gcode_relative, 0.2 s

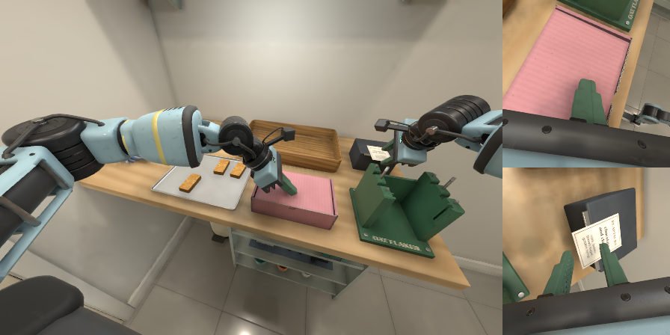R 761 -257 99, 59 1 -81, 81 0 59, 36. L 548 11 77, 13 -66 -74, -98 -20 0, 0. Base. Head 17 39. Camera 225 25 402, 74 22 -63, 29 -96 0

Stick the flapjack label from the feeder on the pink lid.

T1 G91 G1 X6.2 Y0.0 Z-9.0
T2 G91 G1 X0.0 Y0.0 Z0.0 A0.0 B0.0 C0.0 S0.4
